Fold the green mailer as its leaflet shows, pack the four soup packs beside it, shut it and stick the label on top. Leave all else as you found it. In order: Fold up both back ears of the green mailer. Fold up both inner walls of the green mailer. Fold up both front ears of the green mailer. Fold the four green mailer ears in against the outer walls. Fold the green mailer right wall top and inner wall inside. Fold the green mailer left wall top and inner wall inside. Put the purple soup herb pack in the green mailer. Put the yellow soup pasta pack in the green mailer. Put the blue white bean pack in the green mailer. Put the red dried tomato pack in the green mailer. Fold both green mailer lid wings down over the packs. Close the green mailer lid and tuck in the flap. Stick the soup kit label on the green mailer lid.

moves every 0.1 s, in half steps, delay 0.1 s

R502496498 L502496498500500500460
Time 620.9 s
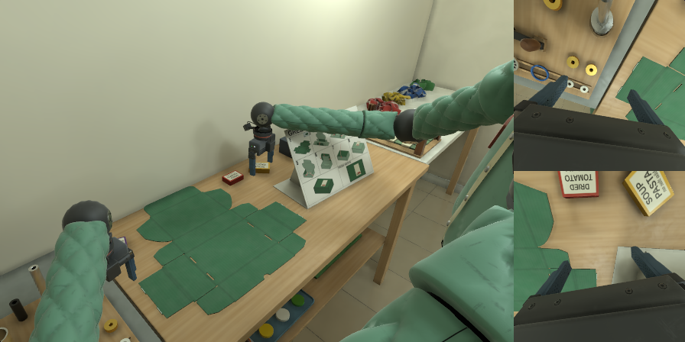C532 R510668525500600500556500583110e636613506 L421666378500600500557500582110e464608258

R490486497506498503500 L510494515500502500460
R471468493515492508500 L525490543502506500460
R448448488524486515500 L537490576504508498460
R429432480535480522500 L544494600504510498478
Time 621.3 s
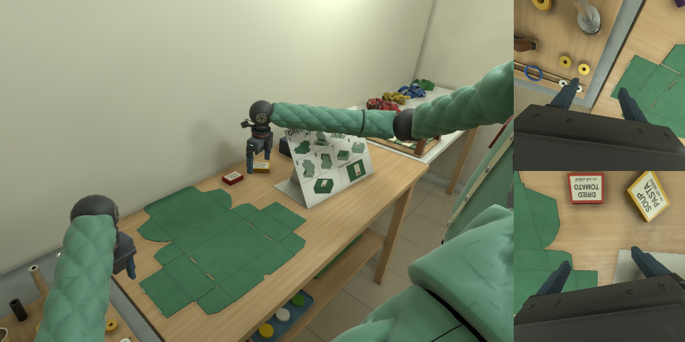C532 R504662524494599510552495585110e634612507 L425665386501600501559499580053e464610265

R431444464543480537500 L543506614504512498500
R449472444547480559500 L536520619504514498500
R470488429539474574500 L530530617504514498500e502520625
R483488423525464580500 L525532614504512498500
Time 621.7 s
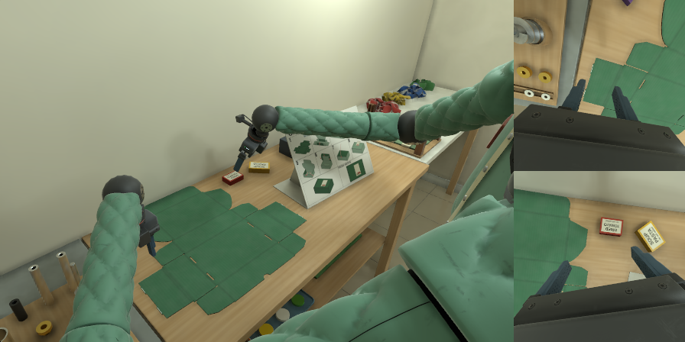C532 R492655514455582534542486590110e644616505 L432669412503600503567495574050e464616287

R489484421511456575500e602522476 L518546605504512498500
R491484425497450565500 L512568587502510500500
R496482428488450554500 L507578560502506500500
R504480433480456537500 L503568526
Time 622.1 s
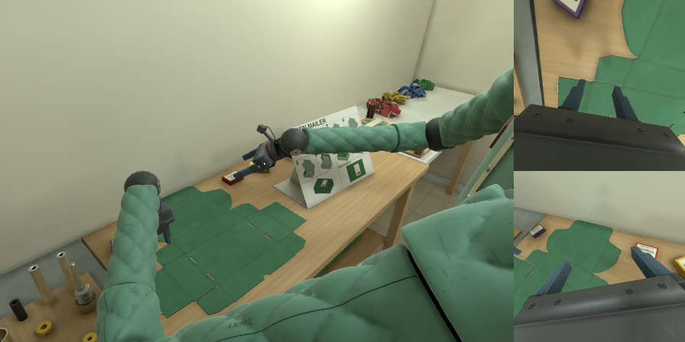C532 R490652498414550511513500599110e663617502 L435683431505600504572494569050e467620307

R511478436475458527500 L498556504
R514480450473468511500e491400563 L500540496
R518486466473480493500e477402559 L502526496
R519492474471488475500e466416550 L502514498
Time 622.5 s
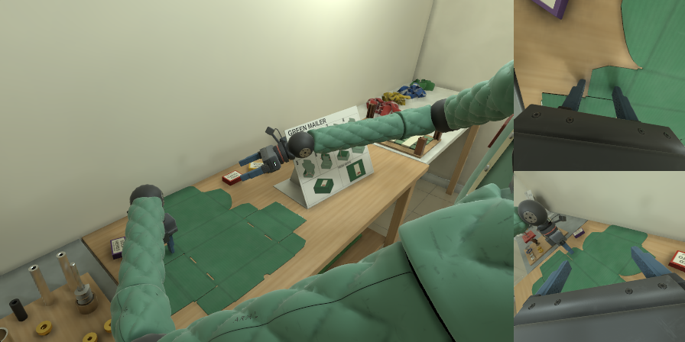C532 R492648487411542483490519598110e664600512 L435692432505600504572493569050e470623309

R516500486468498449500
R511506495467508427460 L500504498
R512506501470518417460
R516506502478530414460e405476517
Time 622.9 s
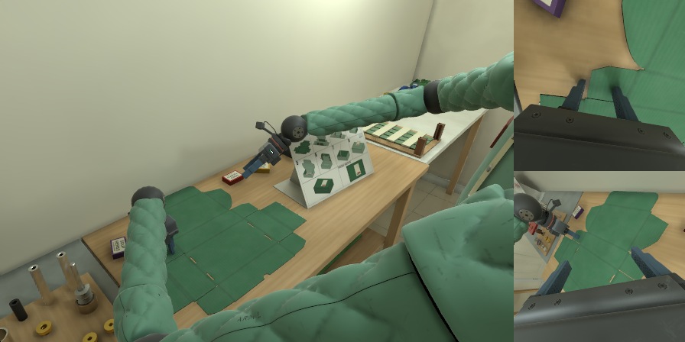C532 R495650486436572474509541591091e654590519 L435693432505600504572494569050e470623309

R522504501488540415460e395476514
R528502501500550417480
R534502500513556424500
R530510502519552437500
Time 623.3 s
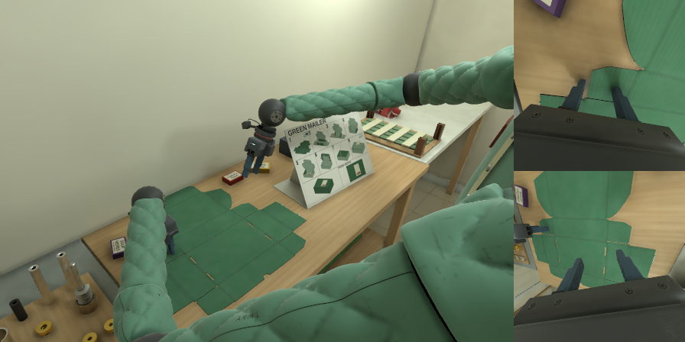C532 R500651486474595484553528580051e639585521 L435693432505600504572494570050e470623309

R516542514514532462500
R499578524
R493598529502502496500e474536483
R493602525e474538481
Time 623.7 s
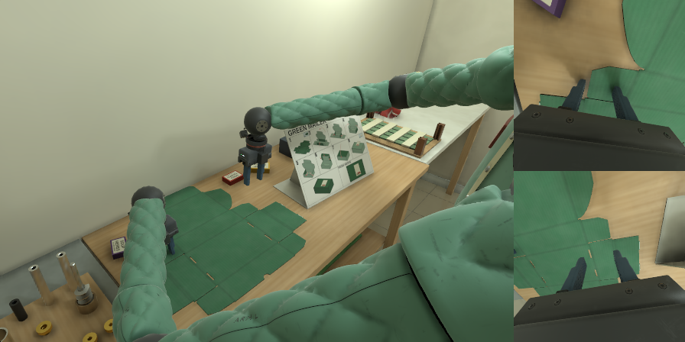C532 R501666491495600495572507569050e627589518 L435693432504600504572494570050e470623309

R494600521e475542479
R497598510e477544476
R498584504e477538478
R500564500
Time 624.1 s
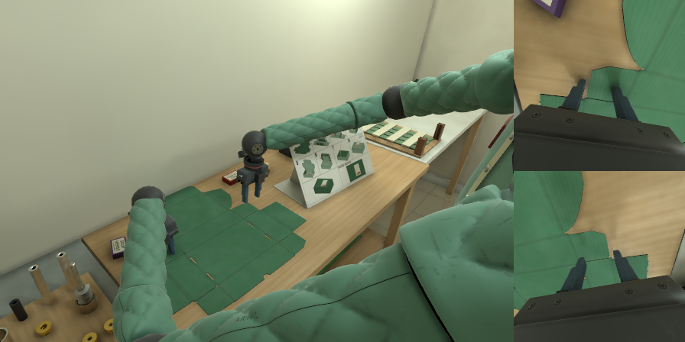C532 R500687495496600495572507569050e624597515 L435693432504600504572494570050e470623309

R500538498
R500522498
R502510498
hold
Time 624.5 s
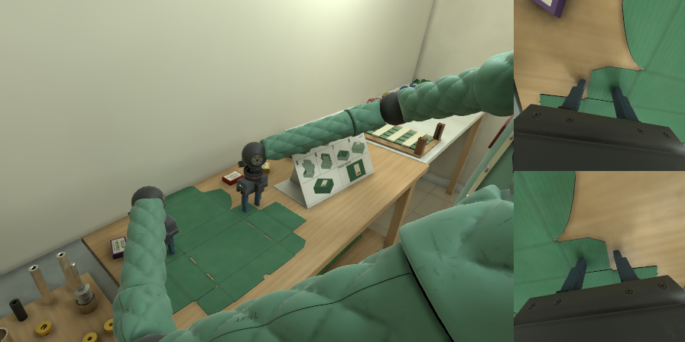C532 R500693495495600495572507569050e623599513 L435693432504600504572494570050e470623309

hold
R493502491 L509502505
R486500484 L515500510
R484500482 L515500510502502498500
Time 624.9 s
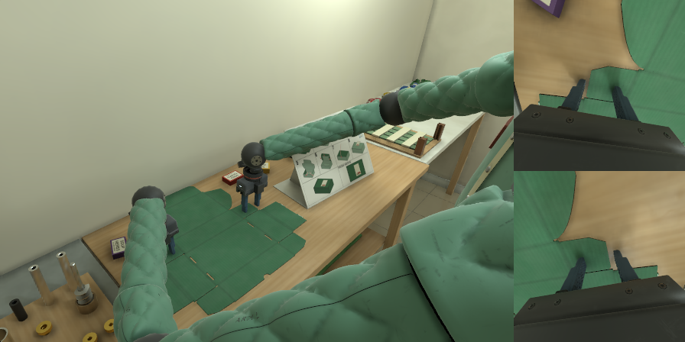C532 R500693494496600496572506569051e622600513 L435693433504600504572494570050e470623310

R490498487 L509500505
R495492491 L506492503
R495482489 L506484503
R493470489496500504500 L508472503504502498500
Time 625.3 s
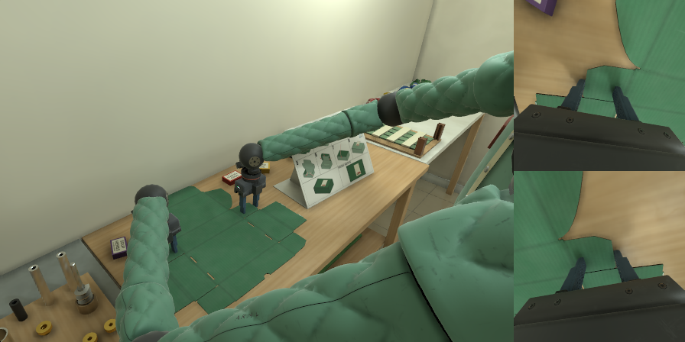C532 R499692493496600496572505569052e621600513 L436692434504600503572494569051e470623310

R490460487495500507500 L511462507505502495500e495488511
R486456484 L515456510
R481456478 L520456516
R477460473496500504500 L525462521505500495500
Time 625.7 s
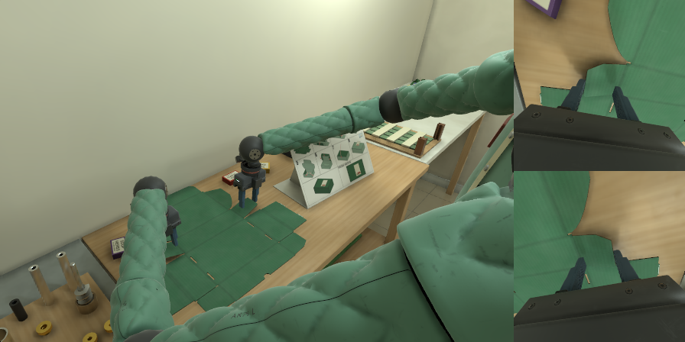C532 R497684492495600495572507569052e622597514 L438684435505600505572493569052e469621310

R470462467493500509500 L529464525509500493500
R466472464489498511500 L536472530511500489500
R463480460487498514500e479510492 L540480534513502486500
R459488456486500516500e479514490 L545488537514502484500
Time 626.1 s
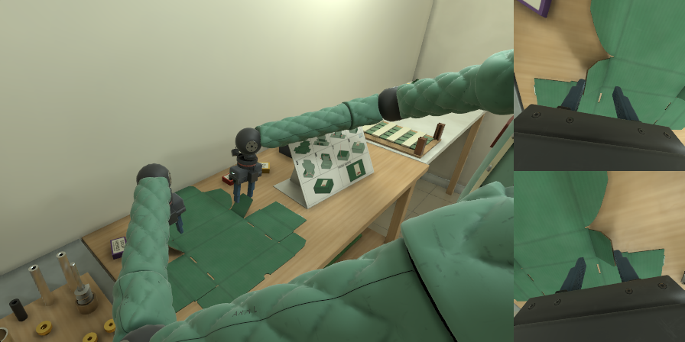C532 R492676487490599491572514568052e619596514 L443675440510599510571486569051e469621312

R454496453484500518500 L545498539516500482500
R454510453482498518500 L547510541518500480500
R456522455480498520500 L545522539518500480500
R461538460482500520500 L540538534518500480500
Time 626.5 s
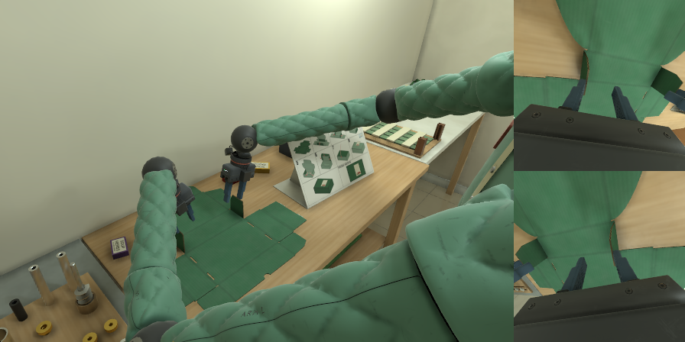C532 R483673478479596480569529566049e616599512 L452673449521596520569471566048e473624316

R468550465484500518500 L534550528516500482500
R474540471487500514500 L529542525515500486500
R486528480493500511500 L521530512511500493500
R496526482497500506500 L516526500e514506515
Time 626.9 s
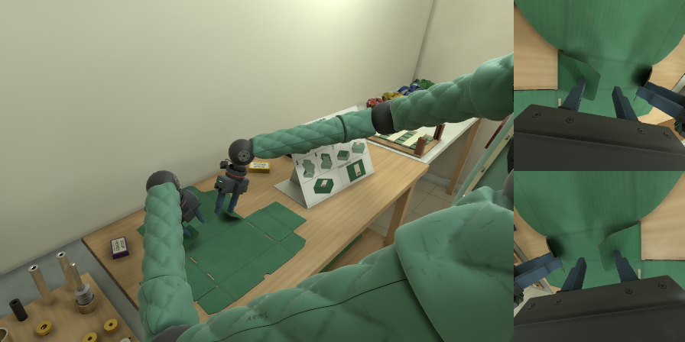C532 R477684473471591471566541563050e616607508 L457683455530591528566459563050e478631317

R499524488 L510524497e508500519
R499518494 L504516498
R500504498 L500504500
R504460504502500498500 L494460497498500502500
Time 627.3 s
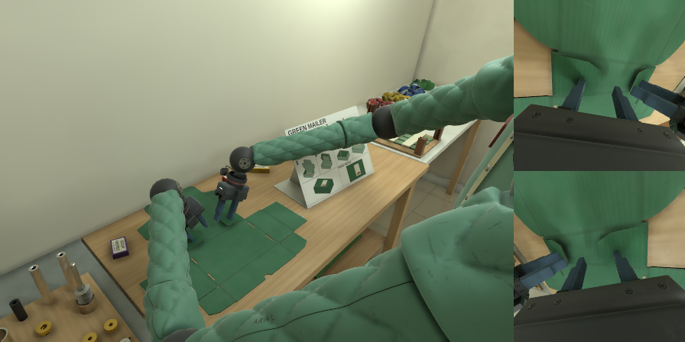C532 R477687471470591471565542563050e616609506 L459687455530591529566458563050e480631317

R513418509505500495500e497462523 L490418485495500505500
R537398510507500493500e512448533 L487400459493500507500
R567410506509500491500e532454533 L486412431491500509500
R601442506511500489500e556462530 L484442399489500511500
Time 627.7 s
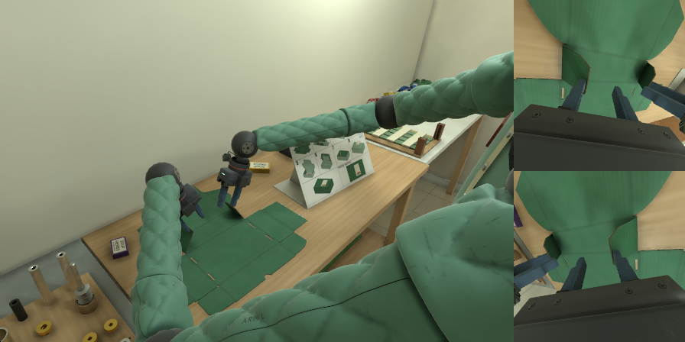C532 R484669474474593476567536565050e622599513 L456669447525594525568465565050e473626310

R621482502513500486500e569470524 L488482377489500511500
R635502504512500484500 L486500363487500514500
R633504503512500484500 L486504365487500514500
R635504504512500484500 L484504365487500512500
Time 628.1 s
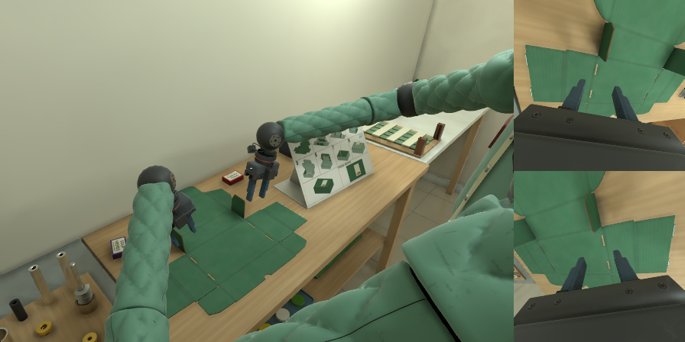C532 R508667475482597483570525567050e636594517 L454667424517597518570476567050e470624293

R633504503511500487500 L486506367487500512500
R635510504511500487500 L486510365485500512500
R625520504513500486500e569472504 L489520374487500512500e500472411
R589560502509498489500 L491558408491500509500
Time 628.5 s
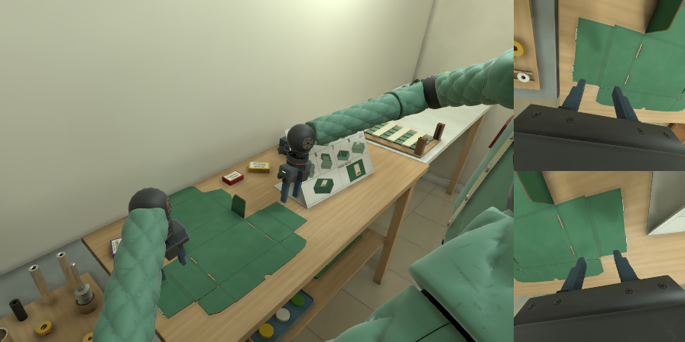C532 R536669477491599492572512568050e656587520 L451669396508599508572489569050e469620269

R546594499 L494596450
R518604498502500496500 L496604480496500500500
R504584502 L498584496
R500554500 L500554500
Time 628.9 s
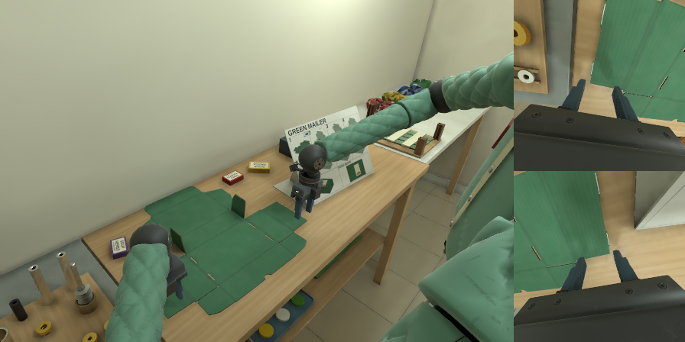C532 R545690477495600495572507569050e661592517 L450690386505600504572493569050e474622260

R504526496 L502526498
R504508496 L504506496
hold
hold
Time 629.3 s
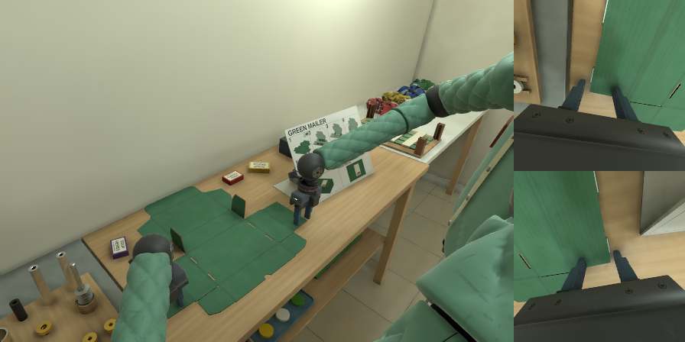C532 R545693477495600496572506569050e660593516 L450693386504600505572494569050e475623261

hold
R497502490 L511502507
R490500485e480506500 L520500514
R490500483 L520500516
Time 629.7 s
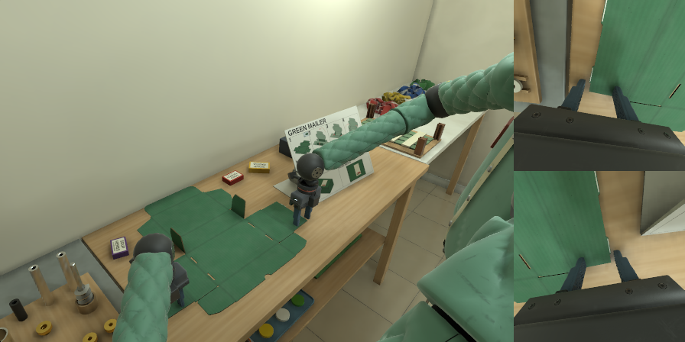C532 R545693476496600496572506569051e659593516 L451693387504600504572494569051e475624262

R493498489498500502500 L513500509
R493492489 L513492507
R493484489 L513484507
R490470487495500505500 L513472509505502495500
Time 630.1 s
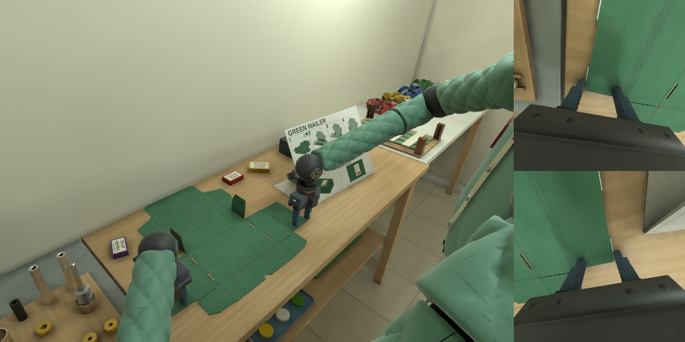C532 R544692476496600497572505569053e659593517 L452692387504600503571495570052e475624262

R490462485495498507500 L515464510
R486458482495498507500 L520460514505502495500
R481458476 L522458520505502493500
R475460473493498507500 L527462523507502491500
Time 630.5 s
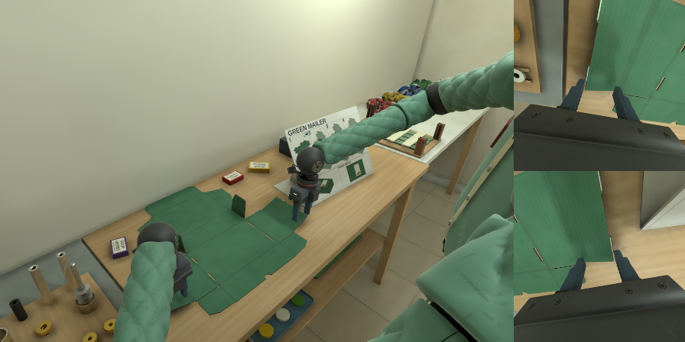C532 R544685475495600496572507569053e660591517 L453685389504600504571494570052e474622262

R468464467491498509500 L532468529509502491500
R463472462489498511500 L538476532513502488500
R461480458485498514500 L542482535514502484500e502512518
R457488457484498516500e484514498 L545490539516502482500
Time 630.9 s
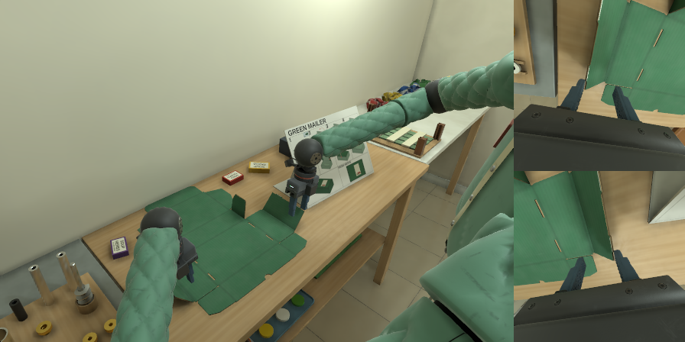C532 R538676470490599491572513568052e657590518 L459676394509599510571487569052e473622264

R454496455482498518500e483516496 L547498541516502480500
R454508453480498520500 L547510543518502478500
R454520455478498521500 L547520541520502478500
R461536458478498519500 L543536537518502480500
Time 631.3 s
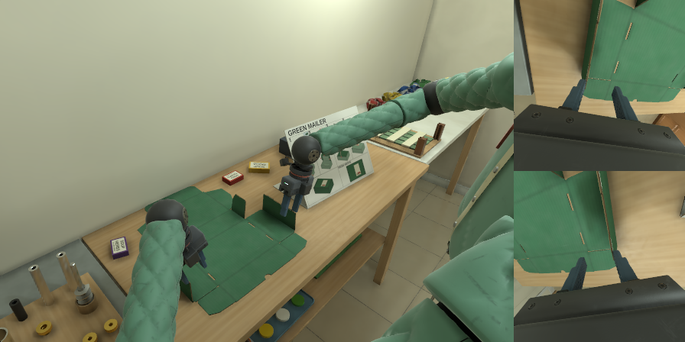C532 R530673462480597483570526567049e655592518 L466672401518596519569474567049e474624267

R468548465480500516500 L536548532516502480500
R475542475485500514500 L529544525512500484500
R486528480491500511500 L521530512509500491500
R496526484 L518528502505500495500
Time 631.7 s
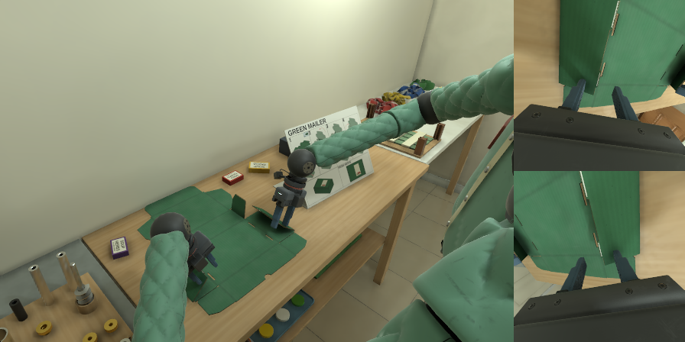C532 R523682457471592472566540563050e654599515 L472682408529592527566460564050e479631268

R501524488 L512524499504500498500
R499516494 L504516500
R500502498 L500502498
R502466504502500498500 L493466495498500502500
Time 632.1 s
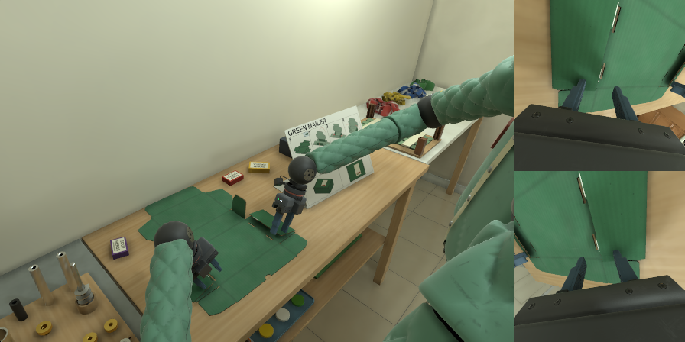C532 R523686455469591471565542563050e654602513 L474686408531591529565458563050e482633268

R509430507505500495500e494468517 L491430489495500507500
R527410503513500488500e493456523 L493410473489500513500
R546418499520500480500 L498418452480500520500
R565458490527500469500 L504460431471500530500
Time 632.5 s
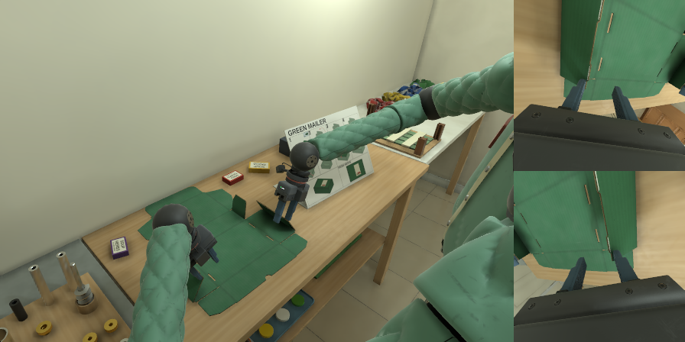C532 R528670456477595479568531566050e654593517 L472670403522595521569470566050e476626266

R573512485530500466500 L509514424469500532500
R553564488523500475500 L508564445478500523500
R526594495513500486500 L503592471489500511500
R508594497e478538482 L501594490
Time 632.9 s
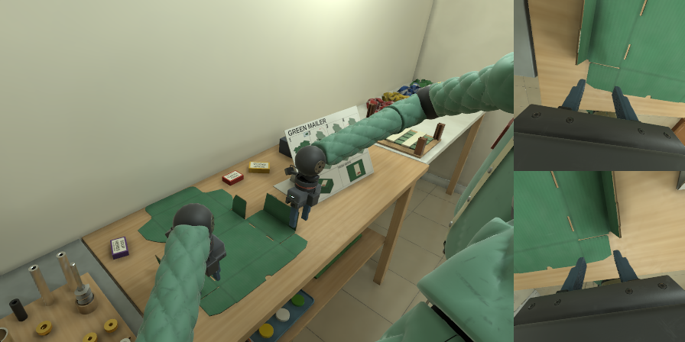C532 R539681455494600495572508569050e651598515 L474681392505600506572492569050e476626263

R504576498e482528486 L500576498498500500500
R502548498 L502548500
R504528498 L504526498
L502510496
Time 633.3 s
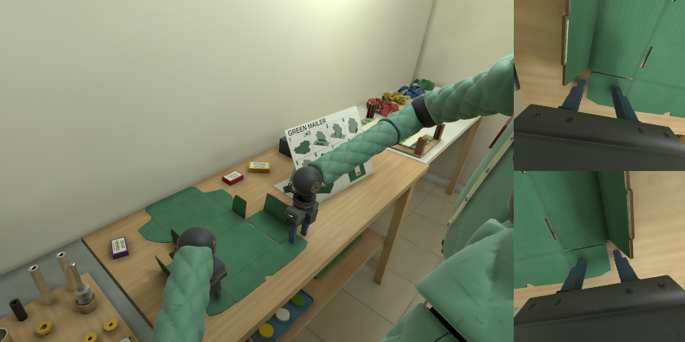C532 R539693455495600495572507569050e649601514 L474692392506600505572493569050e479629263

hold
L502504498500500500500
hold
R500504496 L504502498
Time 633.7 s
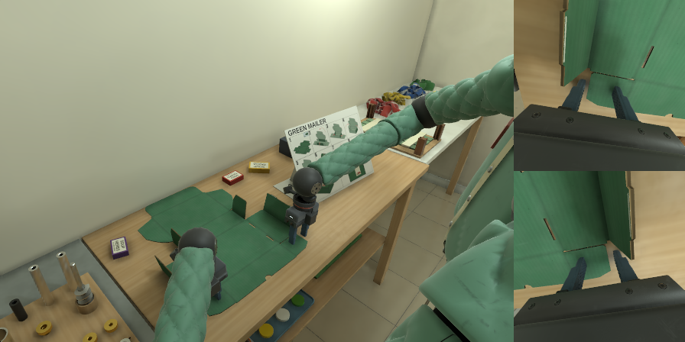C532 R539693455495600496572507569050e649602513 L474693392505600505572494569050e479629263

R493502491 L508502503
R486500484 L515500508
R484500482 L515500510502502498500
R490500487 L511500507
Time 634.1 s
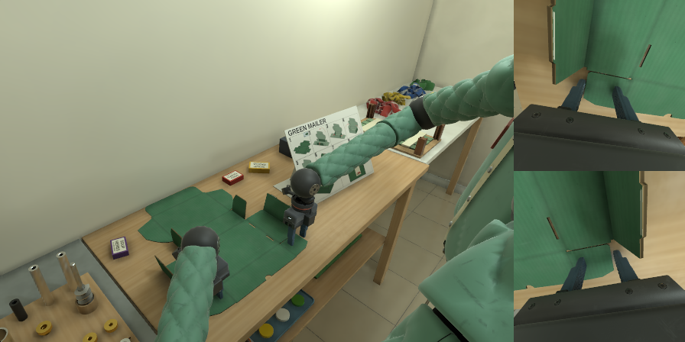C532 R538693453496600496572506569052e647603513 L475693393504600504572494569051e479630265

R495492493 L507492505
R495484493 L509484505
R493472491496502504500 L509472505504500498500
R491462489 L513464507505500495500
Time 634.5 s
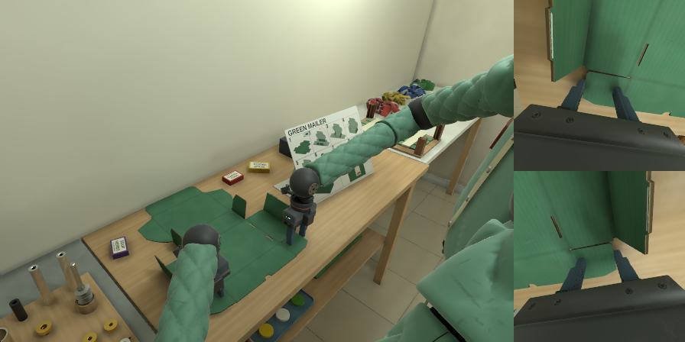C532 R537690453496600496572506569052e647602513 L475690393504600504572494569052e479629265

R488458483496500504500 L515458510e489492511
R484458480496498504500 L520458516
R477460475495498507500 L525460521505500493500
R470462471491500509500 L531466525509500491500
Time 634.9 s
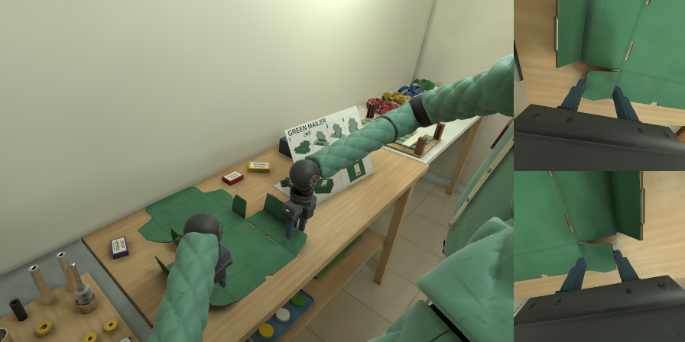C532 R535682451494600495572508569053e645601514 L478681396506600505572492569052e477627266

R466470466489500511500e480502498 L536472530511502489500
R461478462487500514500 L540480534513502486500
R457488459486500516500 L545488537514500484500
R454498455484500518500 L547498541516500482500
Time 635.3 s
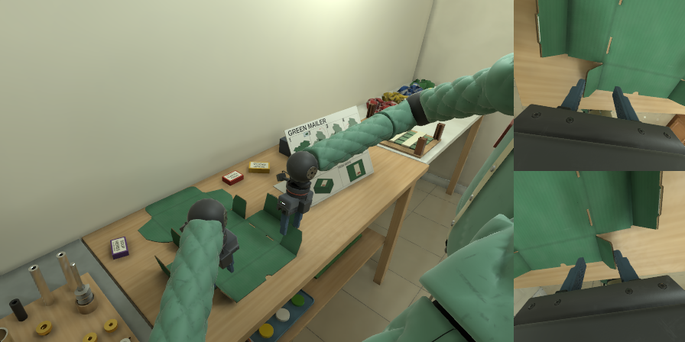C532 R529674444488599489572516568051e642601514 L484674402512599512571483568051e477629270

R454510455480498520500 L549510541518502480500
R454522455480498520500 L549522541520502478500
R459538460482500520500 L545538539520500480500
R466552468484500518500 L538552532516500482500
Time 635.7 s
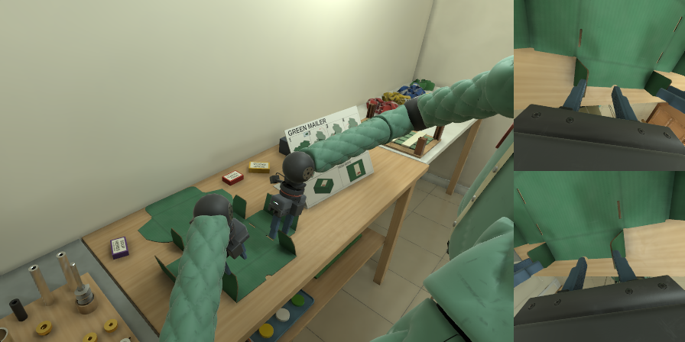C532 R520676436477595478569532565050e640606511 L493676410524595522569468565050e482634272

R475542473486500516500e502528484 L531544525515500486500
R486530480491500511500e499516488 L522530514511500491500
R496530484495500507500 L514530502
R499526490 L508526499
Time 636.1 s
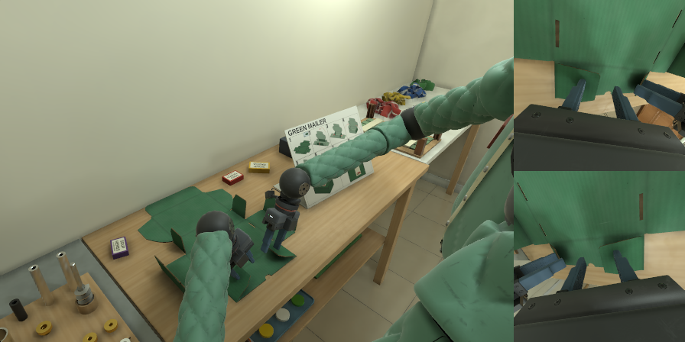C532 R515684432470591471566542563050e640610509 L497684414530591528566458563050e487639272

R499518494 L504518500
R500502498 L500502500
R504462504504500498500 L495460495498500502500
R509422509508502497500 L487418491497500506500
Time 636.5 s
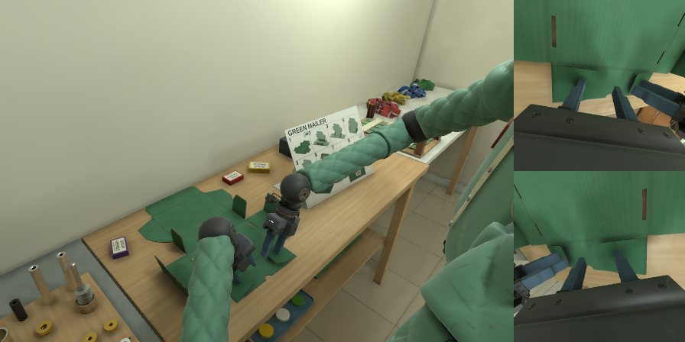C532 R515686432470591471566542563050e641612507 L498686414530591529566458563050e488640272

R516406512516502500500 L469404496498498516500
R524416517529504503500e497464523 L448414502501494530500
R529454523543508509500 L425452515507492545500
R527490527552510514500 L408490527512492555490
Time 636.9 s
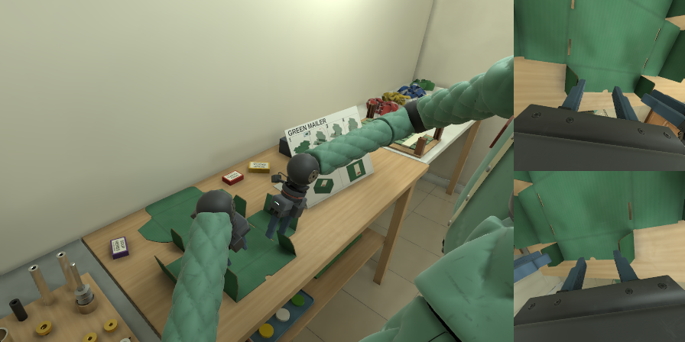C532 R520669436467594491567530568050e642605512 L487668415509595530571473565050e480633273

R527508527556510518500 L399506532515490561500
R527510527559510519490 L399506532515490561500e493496511
R529510527559512519500 L422504525514492549500e497498510
R529508523557512520500 L449502514510494533500
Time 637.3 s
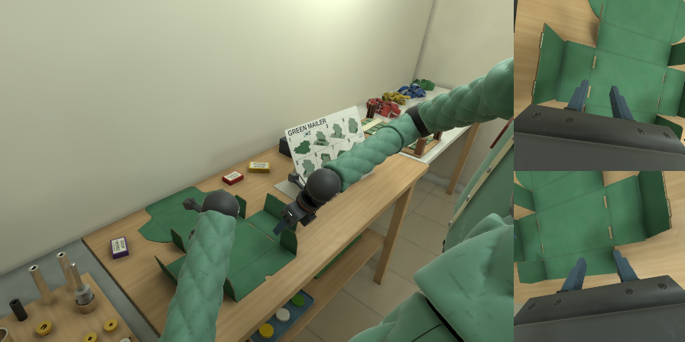C532 R526671443455584531570511571045e644610508 L467669421470587538573496568040e478631275

R522504516544508515500 L476500505504498518500
R517502510531506510500 L494500501
hold
R504502500506500501500
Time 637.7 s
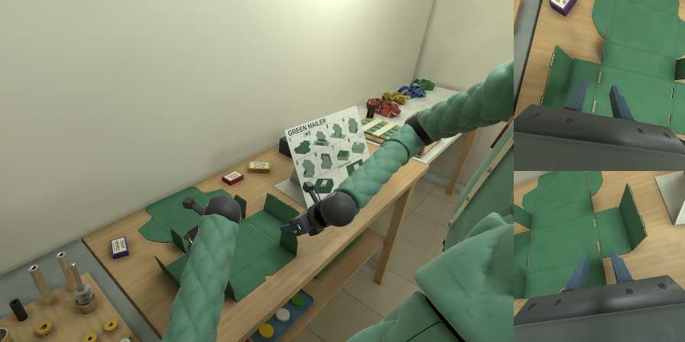C532 R529671446450570551572501569040e644615505 L464669422463584539573500569040e479631275

R502500498502500500500
hold
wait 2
L502496496
R502496496
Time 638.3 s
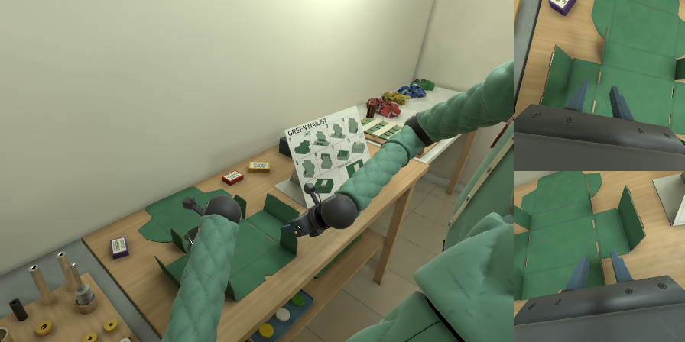C532 R529672446450569552573500569040e644615505 L464670422463584539573500569040e479632275

Re490496503
hold
hold
hold
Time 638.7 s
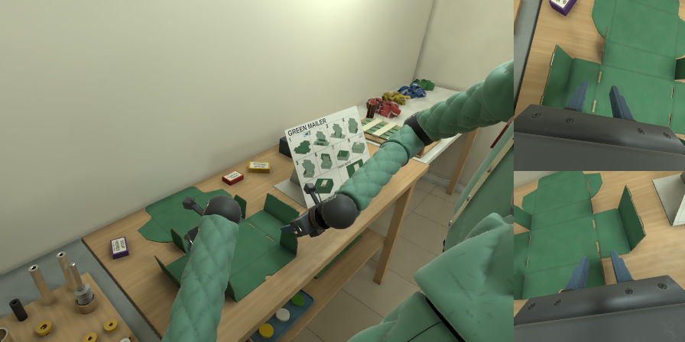C532 R529671445450569552573500569040e643615505 L464669422463584539573500569040e479632275

R500518498
R498540496
R495554495e492518487
R495556495e491516489
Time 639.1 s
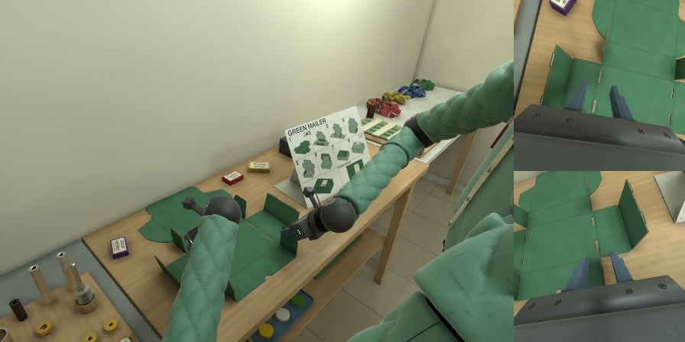C532 R529677445450569552573500569040e643618503 L464669422463584539573500569040e479631275

R498546496e491514491 L502498498
R500532496500500500460
R500516498
R500504498
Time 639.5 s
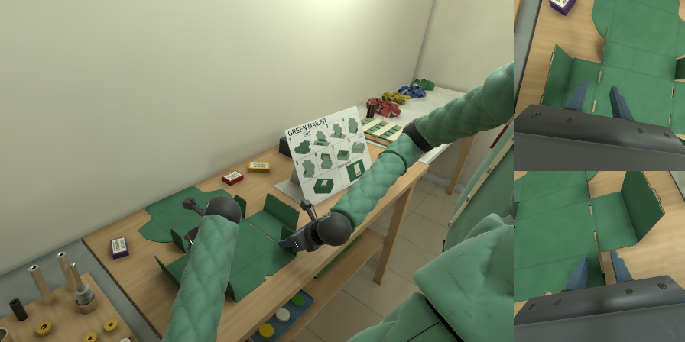C532 R528687445451569552573500569040e643620502 L464670422463584539573500569040e479632275

hold
hold
hold
R502498498498500498500
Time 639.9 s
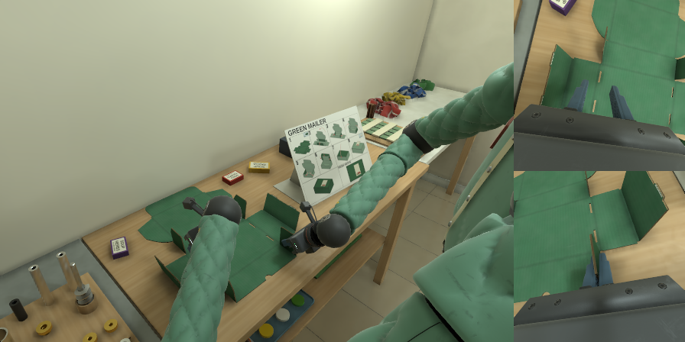C532 R528687445451569552573500569002e643620502 L464669422463584539573500569040e479632275

R500496498493500493500
R498494500486500487500
R496492504477500478500
R493490509468500471500e480468522
